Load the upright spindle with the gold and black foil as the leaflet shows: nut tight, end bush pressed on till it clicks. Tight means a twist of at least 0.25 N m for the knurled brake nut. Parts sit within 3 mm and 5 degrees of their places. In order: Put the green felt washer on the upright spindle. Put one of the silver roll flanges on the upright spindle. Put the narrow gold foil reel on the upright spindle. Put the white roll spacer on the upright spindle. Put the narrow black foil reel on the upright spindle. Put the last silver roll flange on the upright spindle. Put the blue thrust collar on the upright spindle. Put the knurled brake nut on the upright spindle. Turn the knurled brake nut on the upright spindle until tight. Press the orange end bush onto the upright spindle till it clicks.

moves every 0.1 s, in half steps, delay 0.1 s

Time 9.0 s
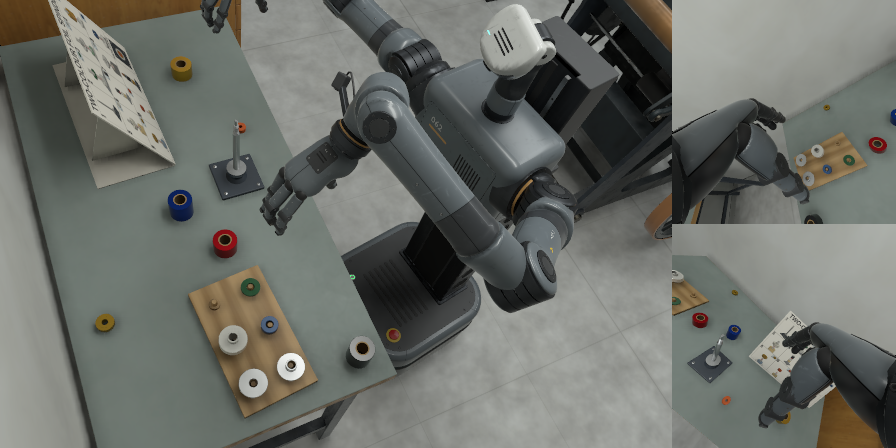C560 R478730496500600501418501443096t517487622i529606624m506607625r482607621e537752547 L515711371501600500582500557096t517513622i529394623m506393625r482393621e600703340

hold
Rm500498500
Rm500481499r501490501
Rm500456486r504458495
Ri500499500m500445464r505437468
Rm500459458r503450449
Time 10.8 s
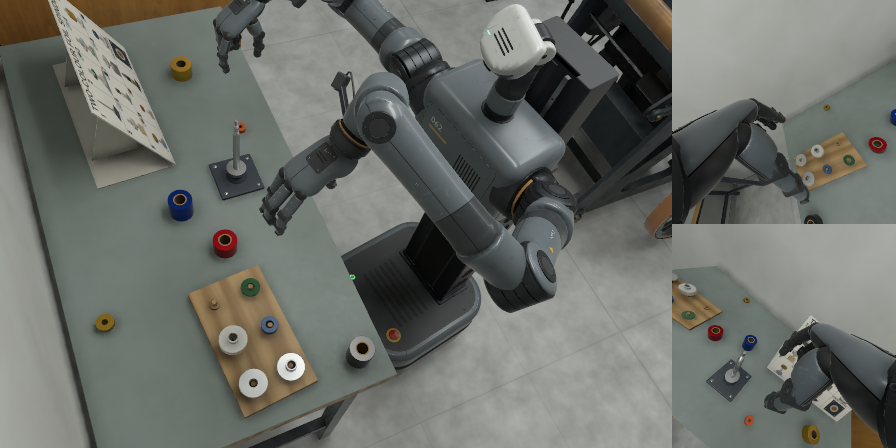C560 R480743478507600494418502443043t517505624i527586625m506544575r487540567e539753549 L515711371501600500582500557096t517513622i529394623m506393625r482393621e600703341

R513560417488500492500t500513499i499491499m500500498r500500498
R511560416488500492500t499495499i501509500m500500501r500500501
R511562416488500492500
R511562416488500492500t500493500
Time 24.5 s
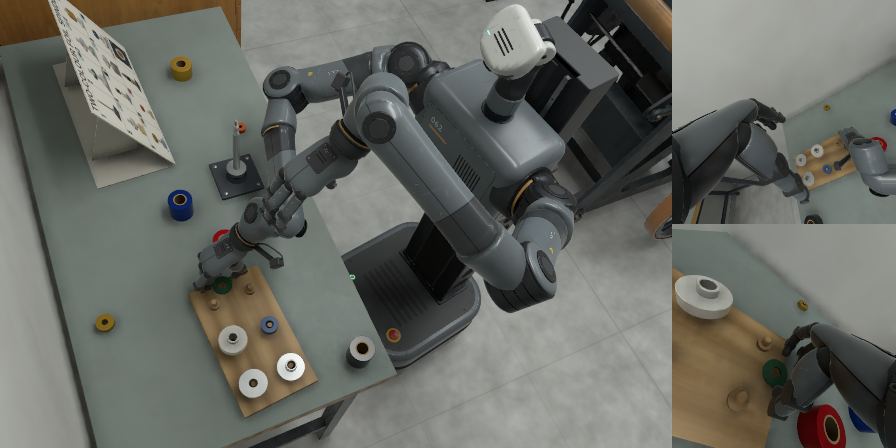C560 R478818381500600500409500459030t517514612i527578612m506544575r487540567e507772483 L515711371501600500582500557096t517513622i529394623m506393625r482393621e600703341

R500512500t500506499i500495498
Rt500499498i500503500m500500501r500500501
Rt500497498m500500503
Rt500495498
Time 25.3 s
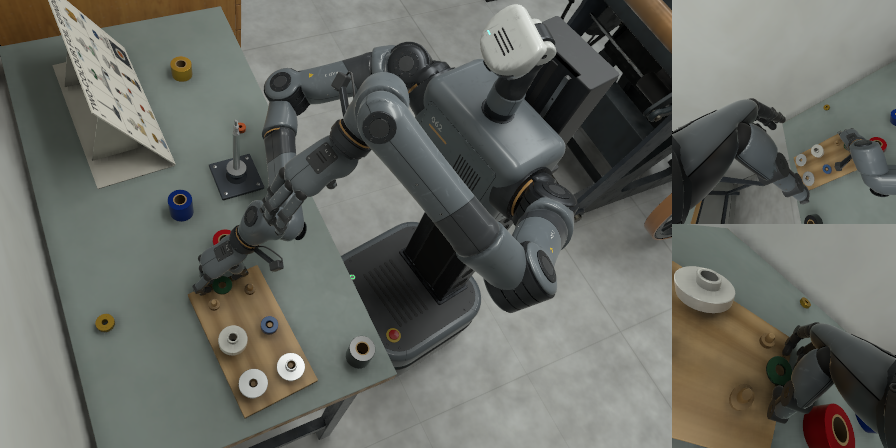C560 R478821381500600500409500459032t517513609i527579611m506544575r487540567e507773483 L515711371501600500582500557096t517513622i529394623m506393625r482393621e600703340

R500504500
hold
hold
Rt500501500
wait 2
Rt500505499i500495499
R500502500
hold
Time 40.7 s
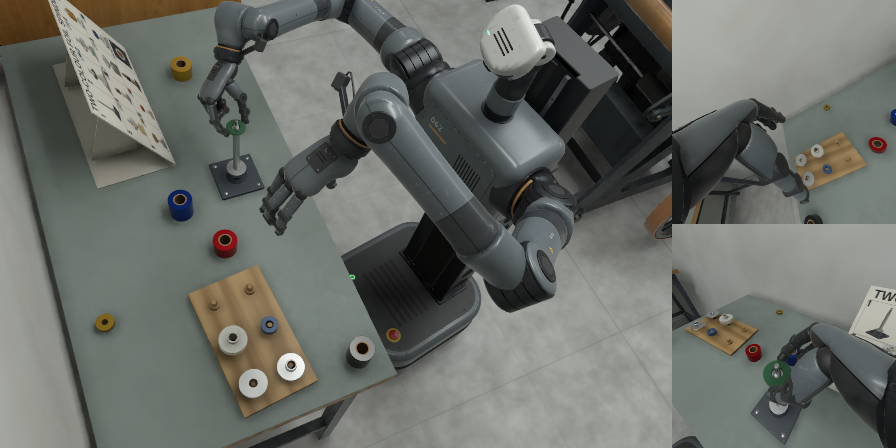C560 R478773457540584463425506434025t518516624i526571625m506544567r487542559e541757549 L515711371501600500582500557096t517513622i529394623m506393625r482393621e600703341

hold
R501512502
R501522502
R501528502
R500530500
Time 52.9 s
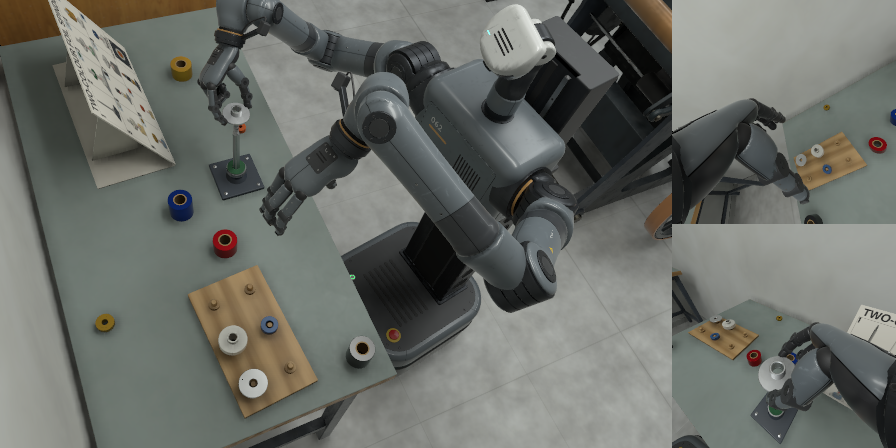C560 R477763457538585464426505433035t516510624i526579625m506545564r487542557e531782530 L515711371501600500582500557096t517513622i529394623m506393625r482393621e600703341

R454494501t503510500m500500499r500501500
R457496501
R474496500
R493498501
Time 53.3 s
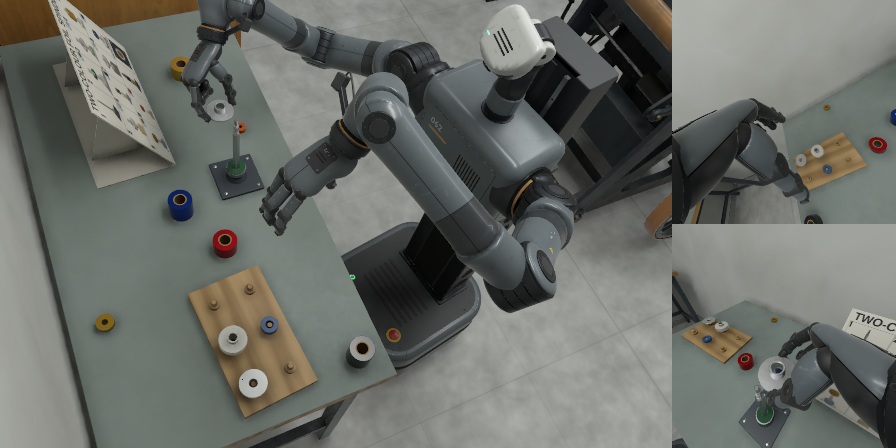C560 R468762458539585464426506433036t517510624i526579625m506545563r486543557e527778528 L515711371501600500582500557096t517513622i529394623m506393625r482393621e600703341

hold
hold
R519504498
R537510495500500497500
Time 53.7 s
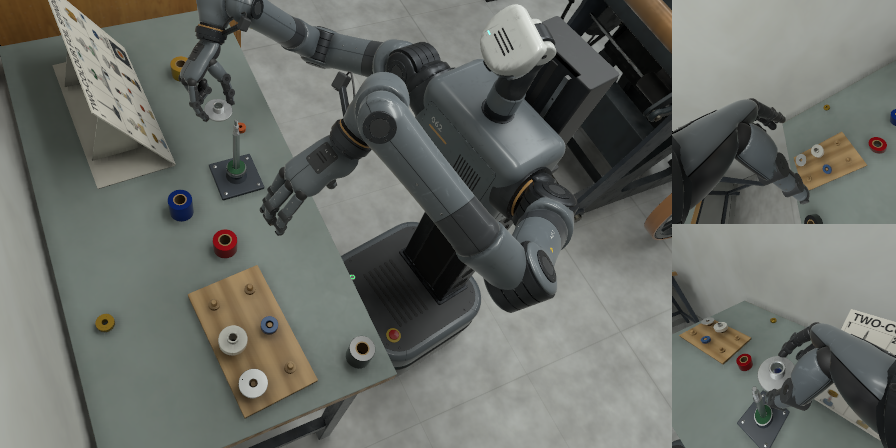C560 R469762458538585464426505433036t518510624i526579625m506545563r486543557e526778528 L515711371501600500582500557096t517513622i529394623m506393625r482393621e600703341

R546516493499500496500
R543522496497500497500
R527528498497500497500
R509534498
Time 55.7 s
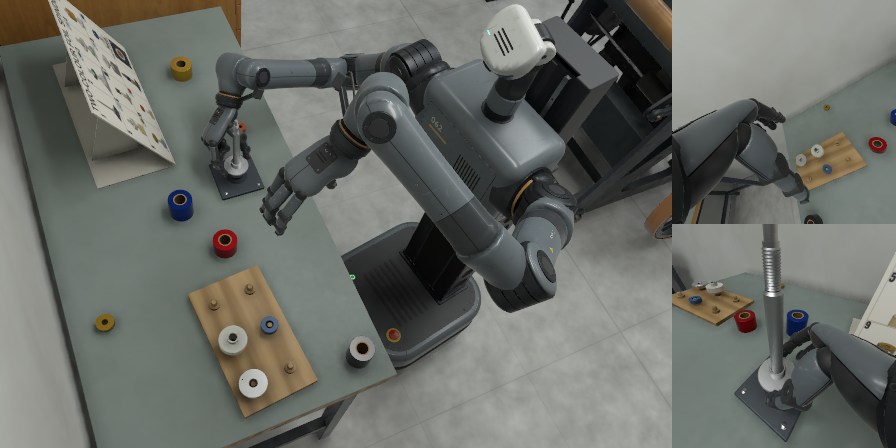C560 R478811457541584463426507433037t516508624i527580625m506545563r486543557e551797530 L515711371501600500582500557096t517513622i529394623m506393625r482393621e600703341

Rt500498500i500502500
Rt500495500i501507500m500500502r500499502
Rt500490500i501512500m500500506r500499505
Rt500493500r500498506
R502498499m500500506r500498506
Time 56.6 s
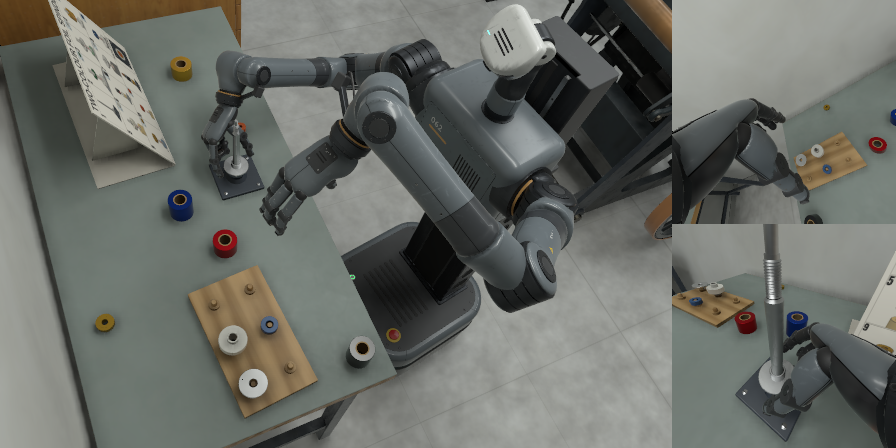C560 R478808457541584463426507433053t516499624i528593625m506544573r487540566e551797530 L515711371501600500582500557096t517513622i529394623m506393625r482393621e600703341

R467468571500512500500t501503500i500497500m500500501
R458490588501514502500t501501500i500499500
R455504596501516502500t500503500i500498500
R453506598500516500500t499500500i500501500
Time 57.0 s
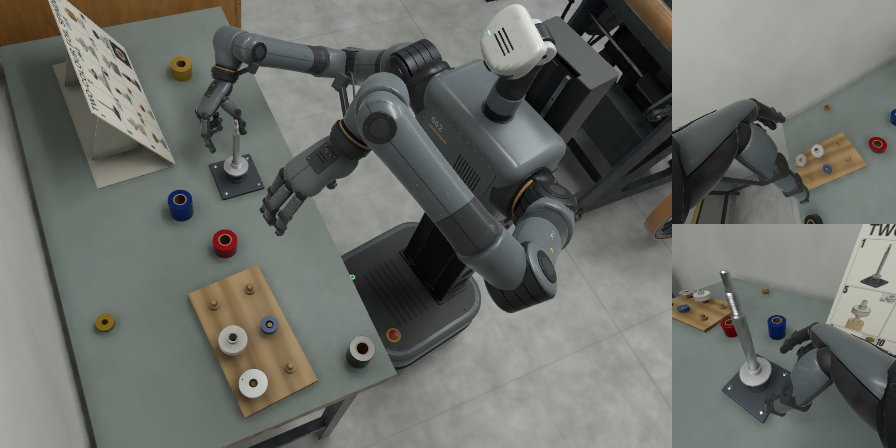C560 R471801470537584460420506440049t517501624i528591625m506544575r487540566e550794532 L515711371501600500582500557096t517513622i529394623m506393625r482393621e600703340

R453504598500516500500t499500500i500501500
R455502596501516502500t500499500i500501500
R455502596503516500500
R455504596503516500500
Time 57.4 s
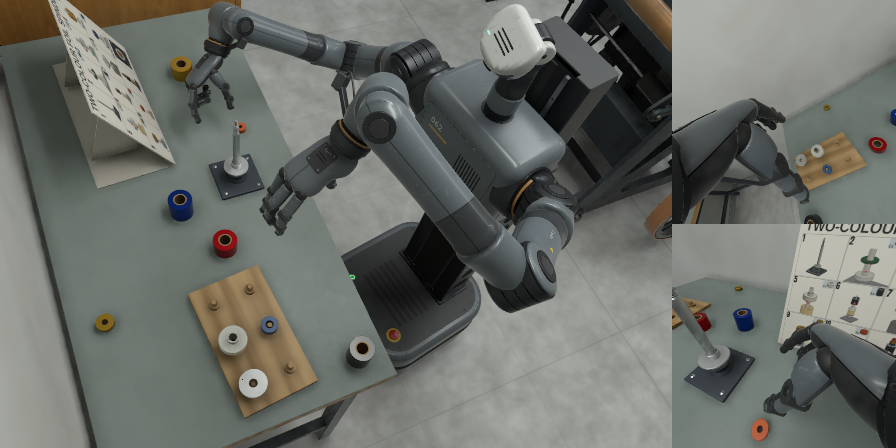C560 R461802491532584456414506450049t516502624i528591625m506544575r487540566e550792535 L515711371501600500582500557096t517513622i529394623m506393625r482393621e600703340

R455504596501516502500
R455502596503516503500
R455502596501514502500
R455500596501514502500
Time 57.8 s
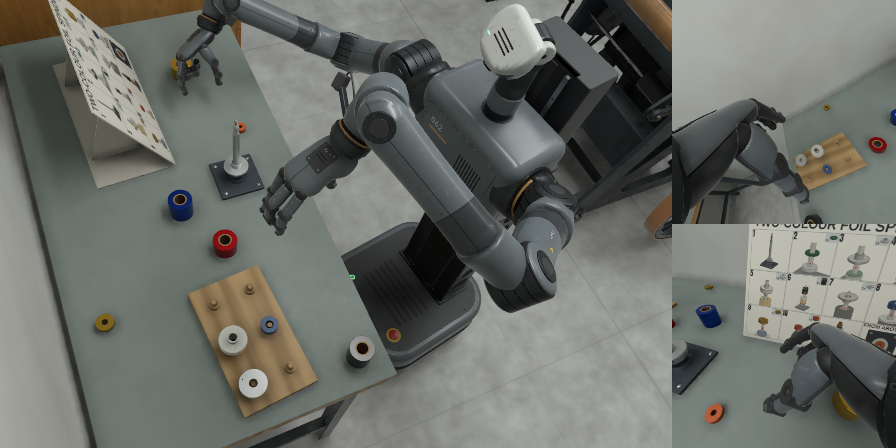C560 R452803512526584453409506460050t517501624i528591625m506544575r487540566e545787537 L515711371501600500582500557096t517513622i529394623m506393625r482393621e600703340

R453500598503514500500
R453500598504514502500
R456500595503514503500
R460500587501512502500
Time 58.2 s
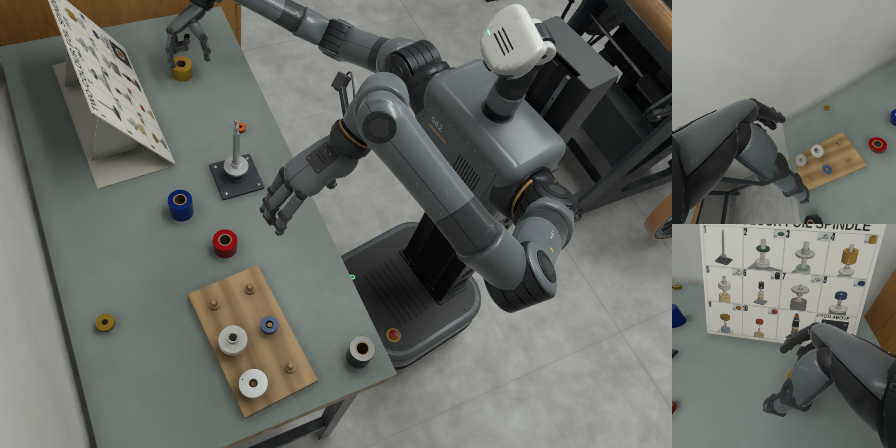C560 R442804533521585451405506469050t517501624i528591625m506544575r487540566e536778537 L515711371501600500582500557096t517513622i529394623m506393625r482393621e600703340

R469500564503508500500
R480500539503506500500
R491500520
hold
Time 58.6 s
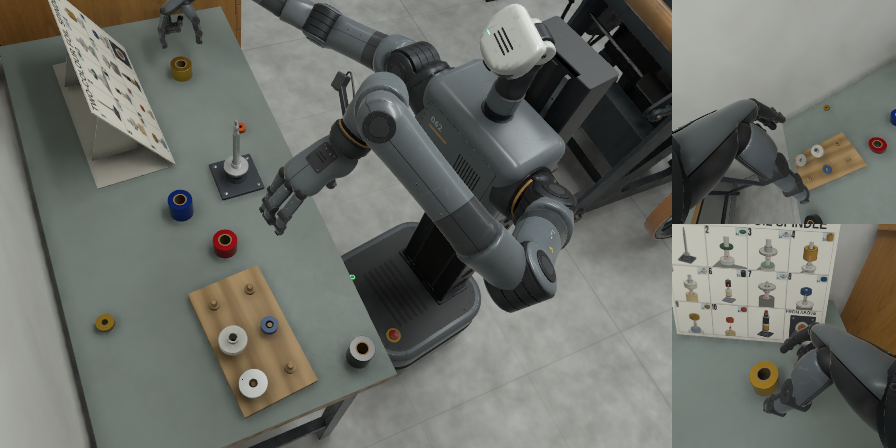C560 R435804547518584450403506475050t517501624i528591625m506544575r487540566e526766535 L515711371501600500582500557096t517513622i529394623m506393625r482393621e600703340

hold
hold
R500516484
R499532470
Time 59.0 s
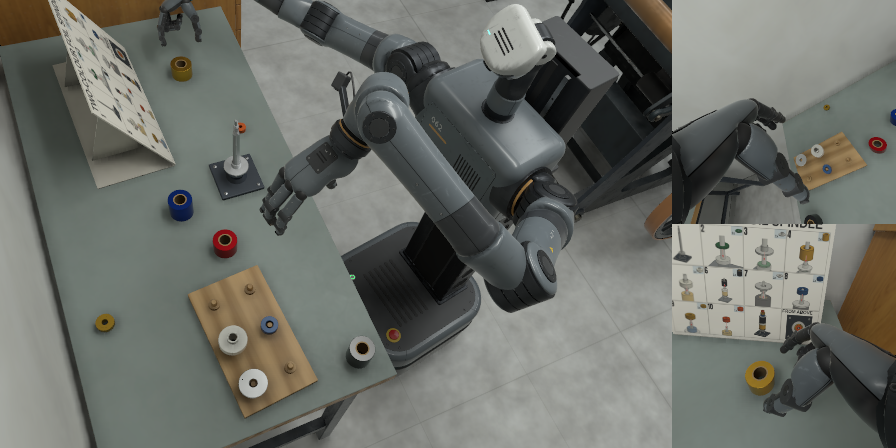C560 R435804548518585450403506476050t517501624i528591625m506544575r487540566e525765535 L515711371501600500582500557096t517513622i529394623m506393625r482393621e600703340

R500544462
R500544462t500502500i500498500
R503538469t500505500i500496500
R504528479i500495500
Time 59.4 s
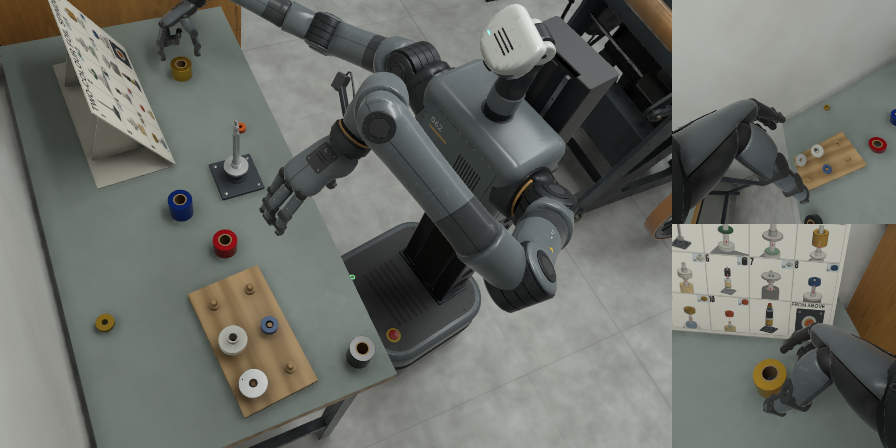C560 R435812541518585451403506476049t517502624i528591625m506544575r487540566e529773534 L515711371501600500582500557096t517513622i529394623m506393625r482393621e600703340

R504516489t500501500i500499500
Rt500505500i500495500m500500499r500500499
Rt500501500i500498500m500500501r500500501
Rt500502500i500497500m500499500r500500501
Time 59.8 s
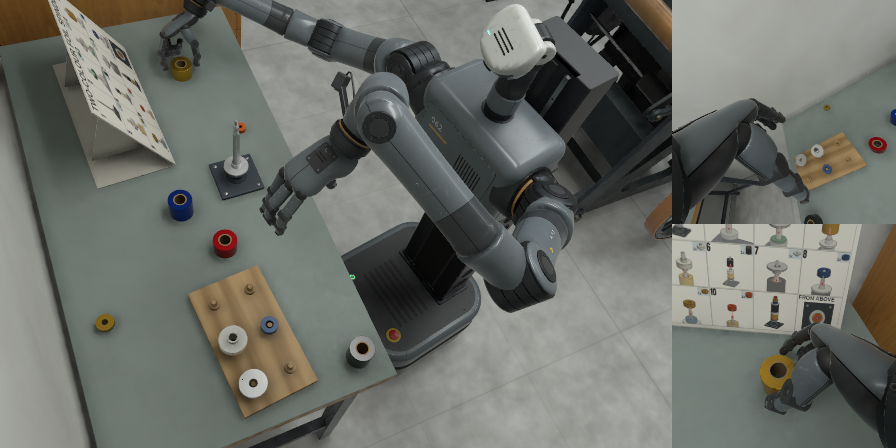C560 R435816538518585450403506476043t517506624i527587625m506544575r487540566e531776533 L515711371501600500582500557096t517513622i529394623m506393625r482393621e600703340

Ri500498500m500500501
R500500500501500502500t500506500i499492500
R500502500t500510500i499490500
Rt500510500i500495500
Rt500499500m500500499r500500499
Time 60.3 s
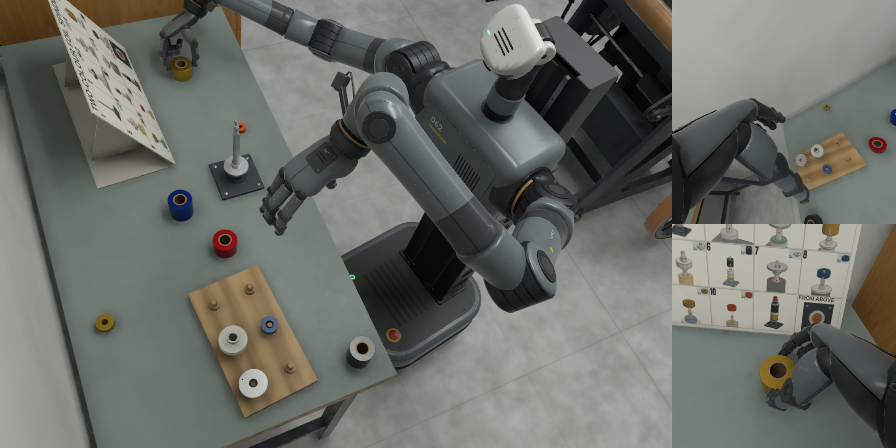C560 R435816538517585451403505476033t517512624i526579625m506544575r487540567e531777534 L515711371501600500582500557096t517513622i529394623m506393625r482393621e600703340

Rt500503500i499493499m500500498r500500498
Rt501508499i499487498m500500497r500500497
Rt501511499i499487498m500500497r500500497
Rt501514499i499486498m500500497r500500497
R502498499m500500497r500500497
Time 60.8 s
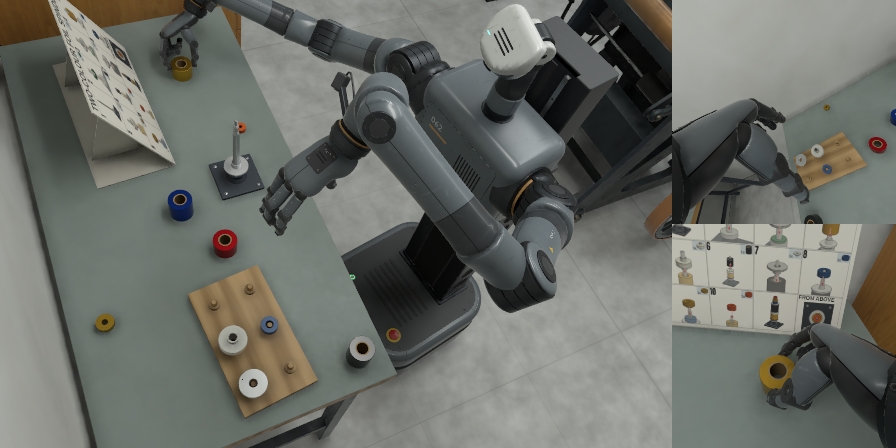C560 R435816538517585451403505476032t517512624i526577625m506544572r487540564e531777534 L515711371501600500582500557096t517513622i529394623m506393625r482393621e600703340

R502484499m500500497r500500497
R502466499m500500497r500500497
R509440485500496500500
R517422468500494500500t503514498m500500497r500501497
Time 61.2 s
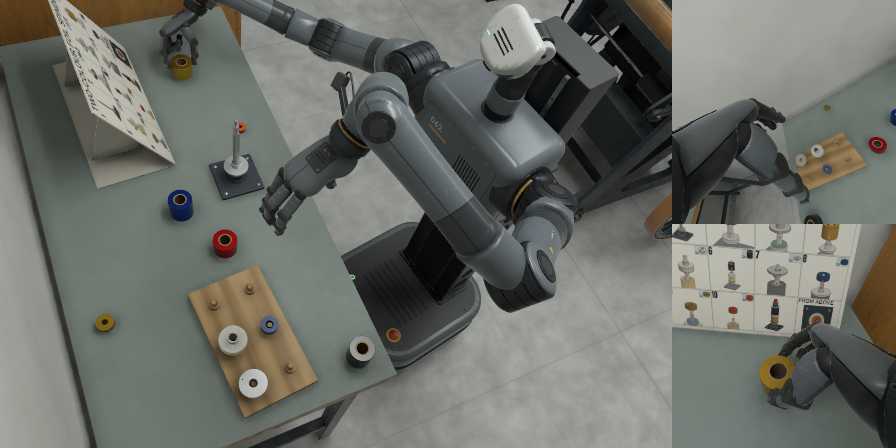C560 R435813538517585451403505476031t515512624i526577625m506544569r487540560e532776534 L515711371501600500582500557096t517513622i529394623m506393625r482393621e600703340

R528422446500490500500
R538432430499486498500m500500497e528512516
R542440422499486498500r500501499
R542440422499486498500
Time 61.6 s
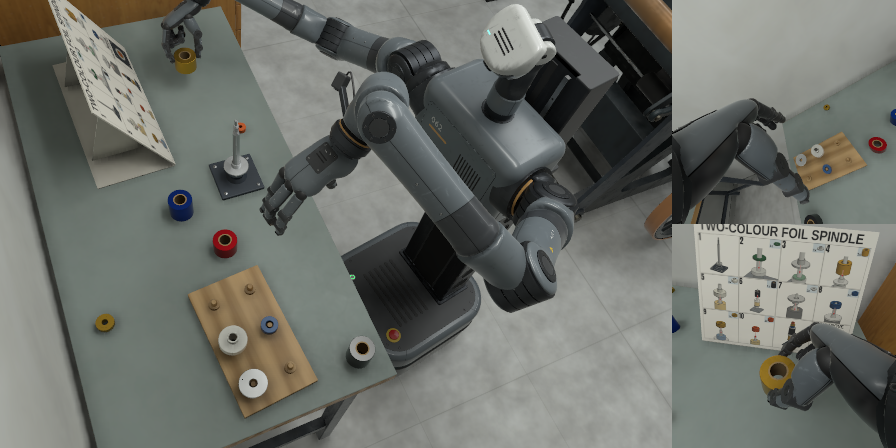C560 R441798527520586453405506469031t516512623i526577625m506544565r487541558e537778538 L515711371501600500582500557096t517513622i529394623m506393625r482393621e600703341

R542438422499486498500i499486497m500501499r500501499
R541438420499484498500
R541438420499484498500
R542438422497484500500
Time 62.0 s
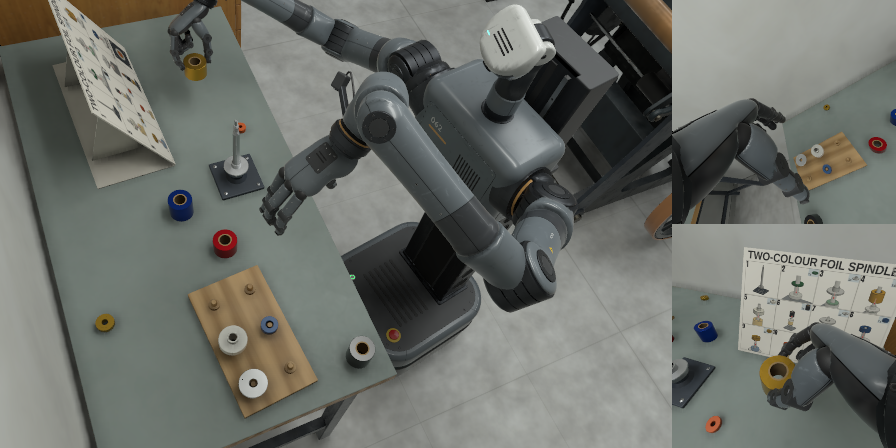C560 R450785511525586455408506460032t516512623i526576625m506545564r486542557e540780539 L515711371501600500582500557096t517513622i529394623m506393625r482393621e600703341

R542438422497486500500
R542438422499486498500
R542438422500486500500
R542440422500486500500
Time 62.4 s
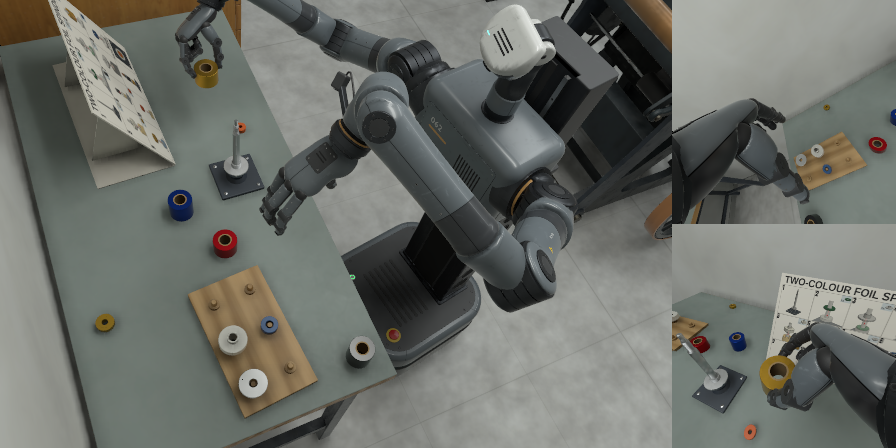C560 R459771494530586458413506451032t516512623i526576625m506545564r486542557e538779538 L515711371501600500582500557096t517513622i529394623m506393625r482393621e600703341

R540440423499484498500
R540438423499484498500
R542438422499486498500
R542444422500488500500
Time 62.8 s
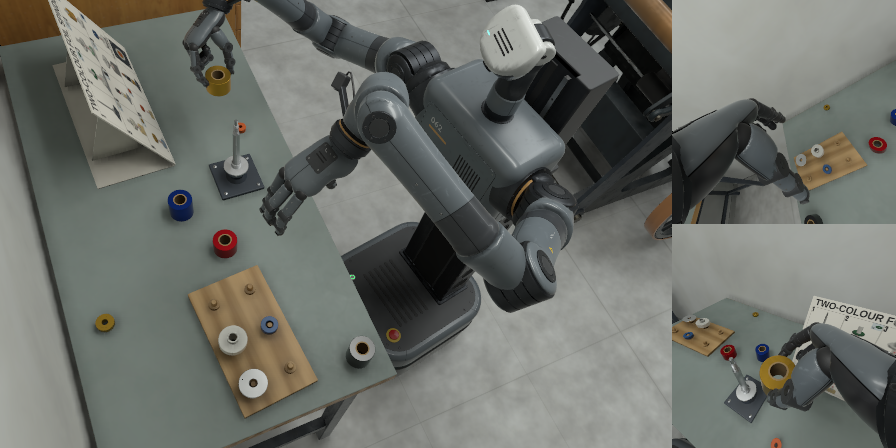C560 R467758477534586461419506441032t516512623i526576625m506545564r486542557e533775536 L515711371501600499582500557096t517513622i529394623m506393625r482393621e600703341

R542472422498488501500
R540502426497490500500
R528520446499494498500
R516526469
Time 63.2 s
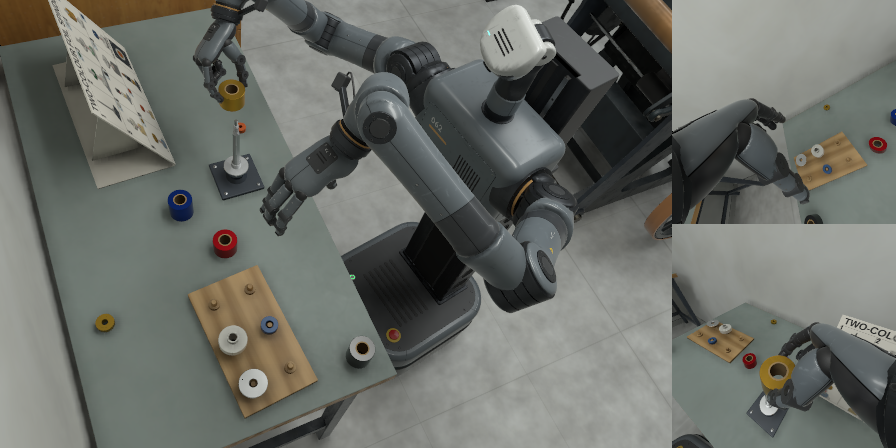C560 R475752463537586464424506435032t516512623i526576625m506545564r486542556e528772534 L515711371501600500582500557096t517513622i529394623m506393625r482393621e600703341

R507518489
R503508497
R500500500t504514499
hold
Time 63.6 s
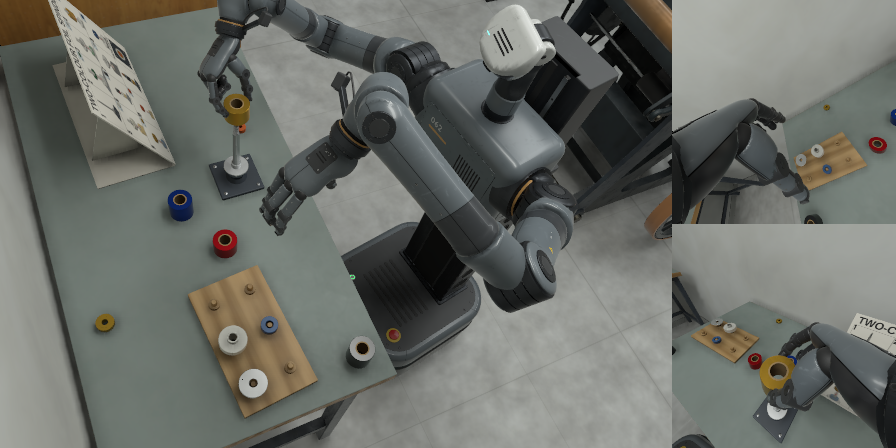C560 R478756457538585465425506434032t516512623i526576625m506545564r486542556e529774534 L515711371501600500582500557096t517513622i529394623m506393625r482393621e600703341

R500500500
R499512498
R497528497
R500542497
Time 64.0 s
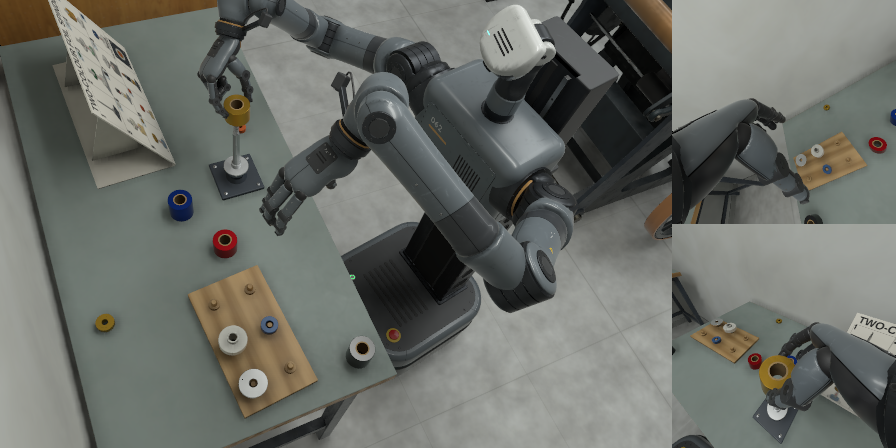C560 R478757456538585465425506434032t517512623i526576625m506545564r486542556e529774534 L515711371501600500582500557096t517513622i529394623m506393625r482393621e600703341

R502550499
R500558500
R500568500
R500576500
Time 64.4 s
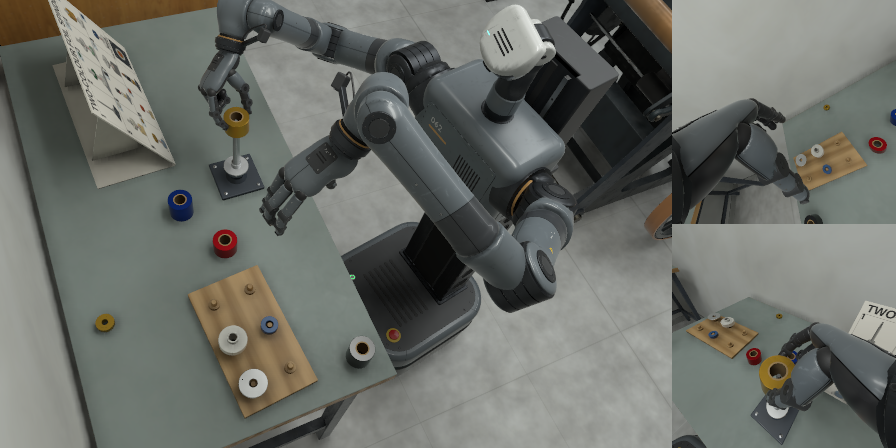C560 R478768456538585465425506434032t518512623i526576625m506545564r486542556e534780534 L515711371501600500582500557096t517513622i529394623m506393625r482393621e600703341

R500580500t501515499i499487498
R500584500
R500582500498500501500
R500572500
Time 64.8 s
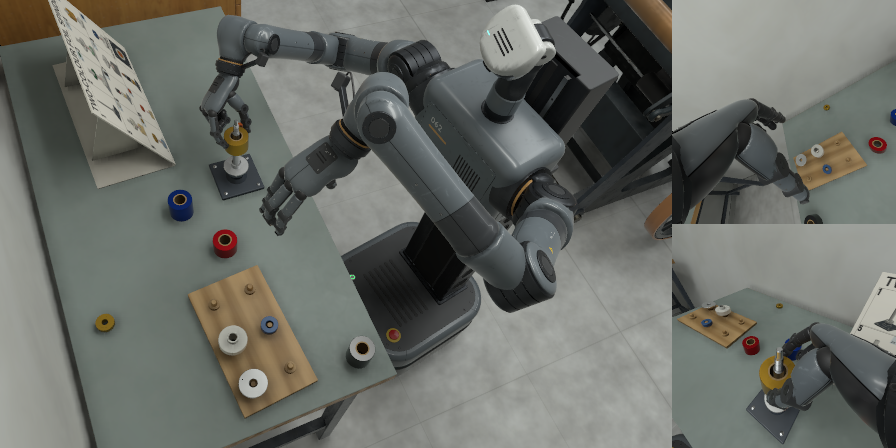C560 R478785456538585465425506434032t517512624i526576625m506545564r486542556e542787535 L515711371501600500582500557096t517513622i529394623m506393625r482393621e600703341

R500560500
R501542502
R501528502t502511499i499490498
R500522500t501504500i500496500
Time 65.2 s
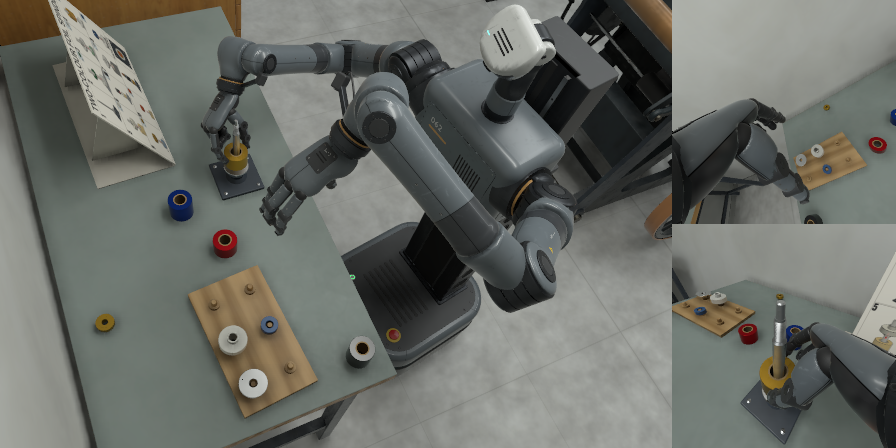C560 R478798456538585464425505434032t516512624i526577625m506545564r486542556e547791535 L515711371501600500582500557096t517513622i529394623m506393625r482393621e600703341

R500518500t500499500i500501500
R500510500t500499500i500501500
Rt500498500i500501500
Rt500498500i500502500
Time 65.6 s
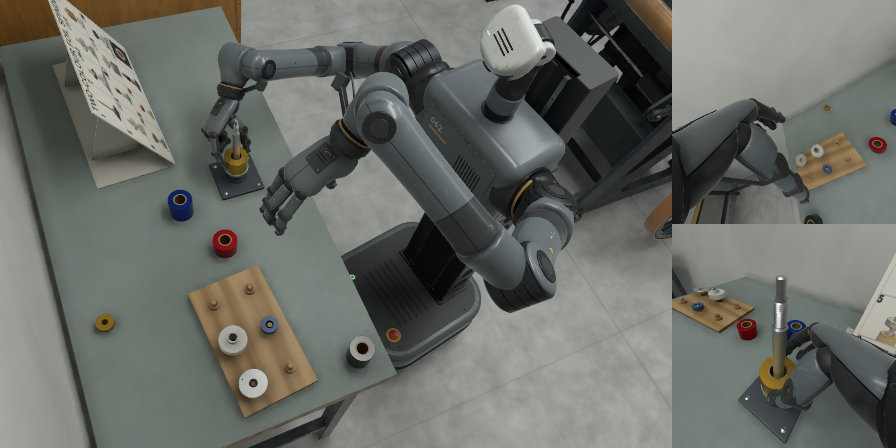C560 R478802456538585464425505434035t516510624i526578625m506545564r486542556e549792535 L515711371501600500582500557096t517513622i529394623m506393625r482393621e600703341

Rt500495500i500507500m500500502r500499502
Rt500490500i501512500m500499505r500499505
Rt501493500m500498507r500499505
Rm500499507r500499506
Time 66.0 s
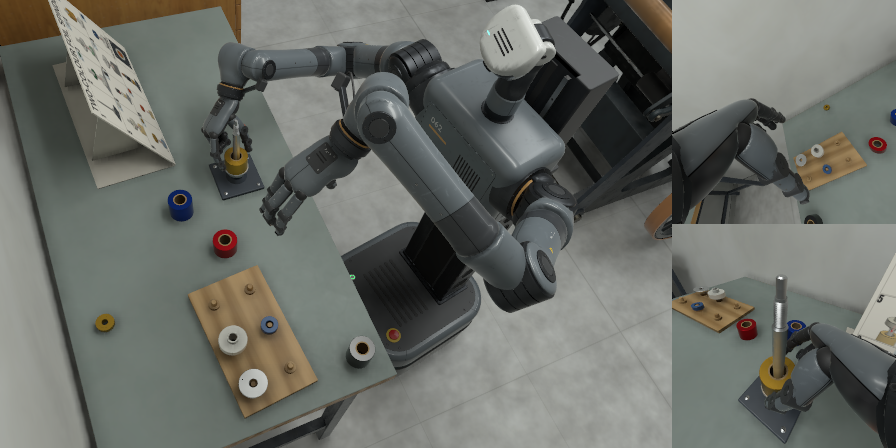C560 R478802456538585464425505434046t516503624i527588625m506544567r487541560e549792535 L515711371501600500582500557096t517513622i529394623m506393625r482393621e600703341

R500494500m500500506r500499505
R500480500r500499504
R502460499
R502432496r500500501
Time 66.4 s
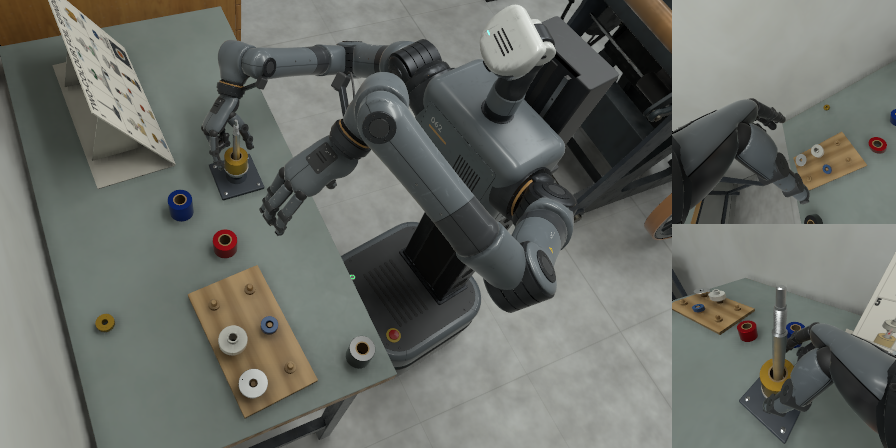C560 R478799456538585464425505434049t517501624i528591625m506544574r487540566e548791535 L515711371501600500582500557096t517513622i529394623m506393625r482393621e600703341

R502408490
R502398480
R502404465
R504418442
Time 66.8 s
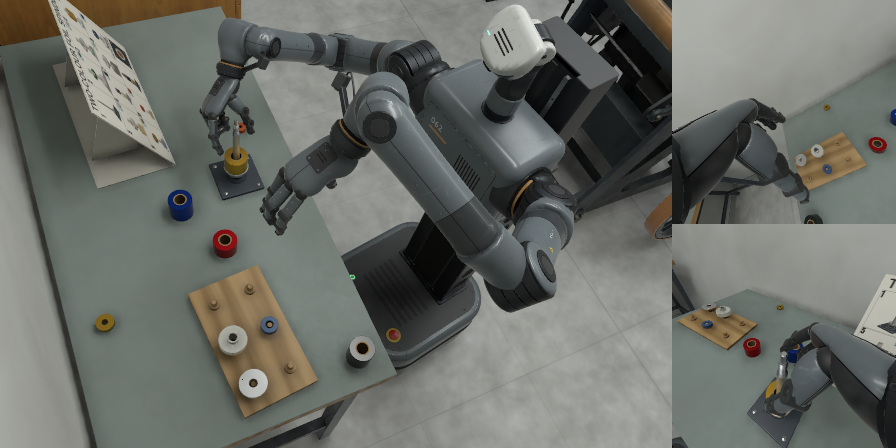C560 R478780453537586464425505434049t517501624i528591625m506544574r487540566e540786534 L515711371501600500582500557096t517513622i529394623m506393625r482393621e600703341

R505436421t500498500i500502500
R505460405
R505486398499500498500
R506508397
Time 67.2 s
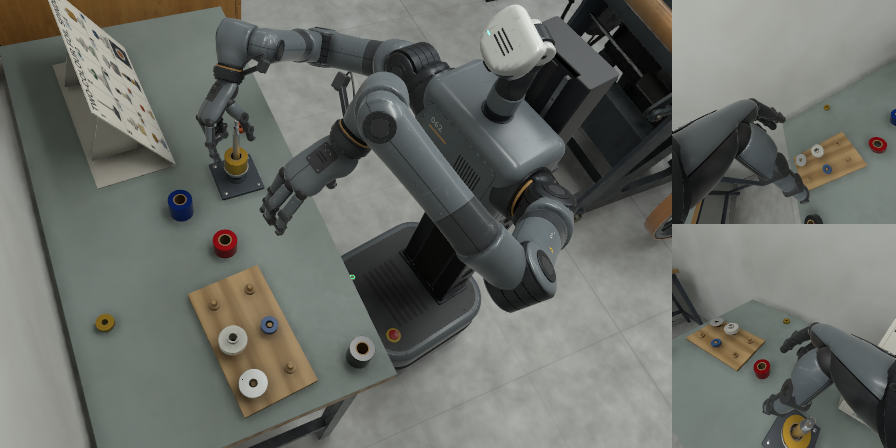C560 R479768435538586465425506434052t517499624i528593625m506544574r487540566e527778529 L515711371501600499582500557096t517513622i529394623m506393625r482393621e600703341

R506520397
R508528396
R505534395
R506536397
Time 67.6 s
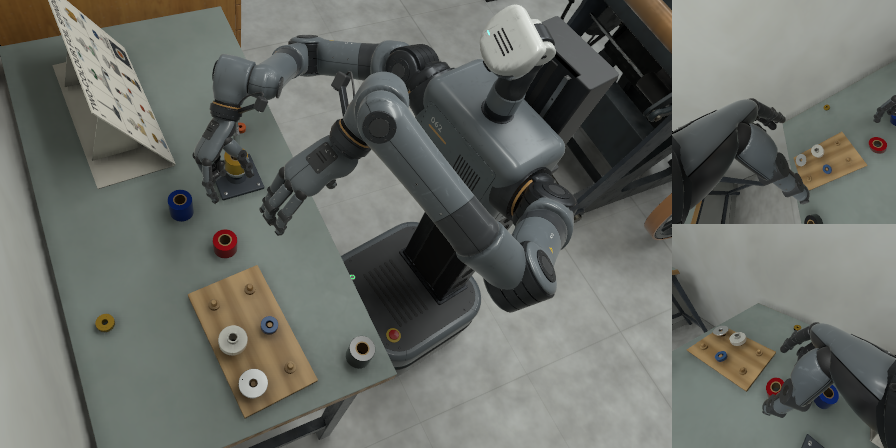C560 R480772413539585465426506433052t517499624i528593625m506544574r487540566e518776518 L515711371501600499582500557096t517513622i529394623m506393625r482393621e600703341

R505538398
R506542400
R506546400
R507548401
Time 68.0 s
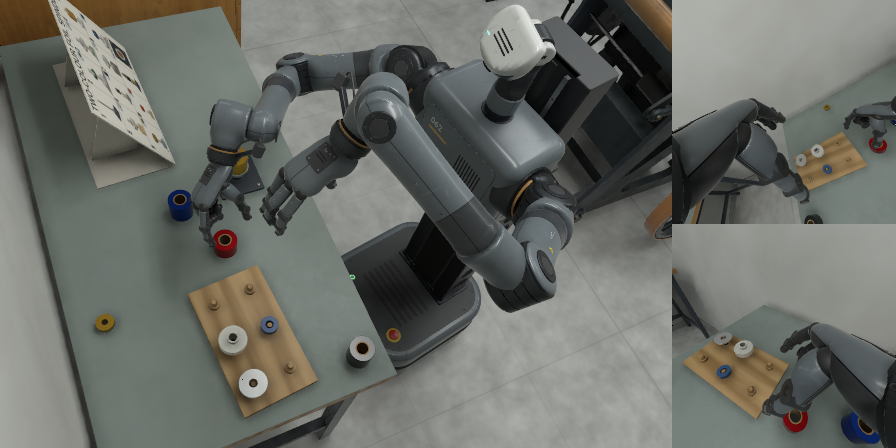C560 R481781392539585465426506434052t517499624i528593625m506544574r487540566e512778503 L515711371501600499582500557096t517513622i529394623m506393625r482393621e600703341

R506550402
R506554402
R507556407
R506554412
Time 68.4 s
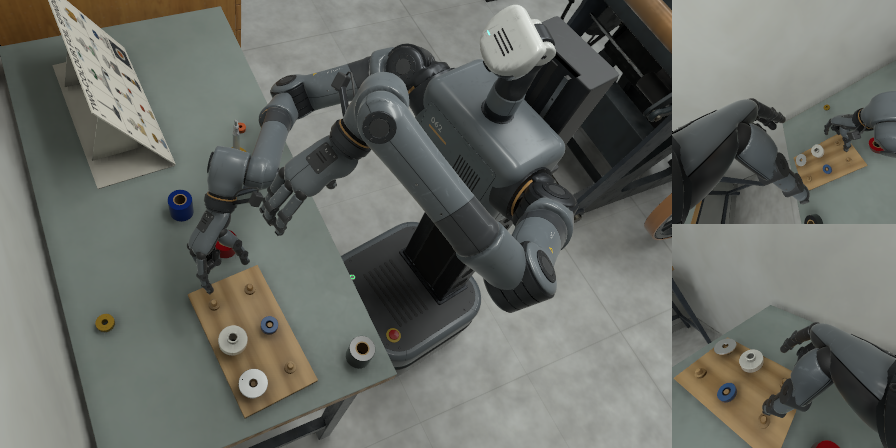C560 R482791371539585465426506433052t517499624i528593625m506544574r487540566e511780487 L515711371501600499582500557096t517513622i529394623m506393625r482393621e600703341

R505550424
R504536445
R503522469
R503510487
